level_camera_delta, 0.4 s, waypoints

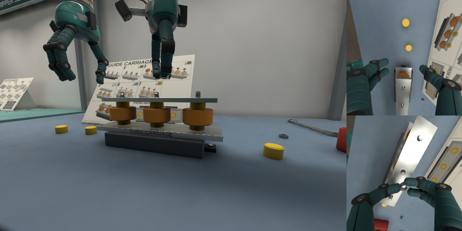R -21 -39 265, -1 100 6, -20 -6 98, 9, tips 0 -15 129, 12 8 131, -12 13 131. L -216 -53 315, 0 100 1, 29 -1 96, 65, tips 0 42 146, 12 -41 147, -12 -41 147. Base. Camera 101, 0 14 99, 100 0 0

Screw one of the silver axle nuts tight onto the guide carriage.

R489498497500494501491t500502500i500497498m500497498 L500500500500500500501t500500500i500499500m500499500
